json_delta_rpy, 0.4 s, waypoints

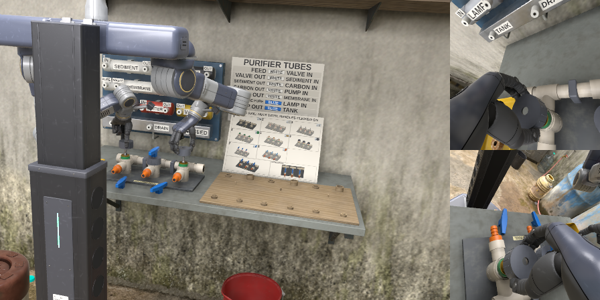R 492 -123 141, 0 0 -100, -77 63 0, 50, tips 15 13 124, 24 79 125, 6 78 125, -10 43 56, -22 42 51. L 488 124 140, 1 0 -100, -86 -51 -1, 50, tips 15 -14 124, 24 -80 125, 6 -79 125, -10 -43 56, -22 -42 51. Base. Camera -1054 -599 582, 95 19 -26, 21 -97 7

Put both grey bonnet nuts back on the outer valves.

{"right": {"position": {"x": -0.3, "y": -1.3, "z": -9.7}, "rotation": {"roll": -0.1, "pitch": 0.0, "yaw": 0.4}, "grip": 0.37, "thumb": {"thumb_x": 1.0, "thumb_y": 19.0, "thumb_z": -2.9}, "index": {"index_x": -1.0, "index_y": -10.3, "index_z": -1.2}, "middle": {"middle_x": 0.0, "middle_y": -10.3, "middle_z": -2.2}, "ring": {"ring_x": -0.3, "ring_y": -0.6, "ring_z": 0.0}, "little": {"little_x": 0.4, "little_y": 0.0, "little_z": -0.1}}, "left": {"position": {"x": 0.1, "y": 0.7, "z": -9.7}, "rotation": {"roll": 0.0, "pitch": 0.1, "yaw": 0.3}, "grip": 0.37, "thumb": {"thumb_x": 1.2, "thumb_y": -18.7, "thumb_z": -3.0}, "index": {"index_x": -1.0, "index_y": 10.1, "index_z": -1.1}, "middle": {"middle_x": -0.1, "middle_y": 9.0, "middle_z": -2.0}, "ring": {"ring_x": -0.3, "ring_y": 0.6, "ring_z": 0.0}, "little": {"little_x": 0.5, "little_y": 0.4, "little_z": 0.4}}, "base": {"forward": 0.0, "left": 0.2, "turn_left": 0.0}}
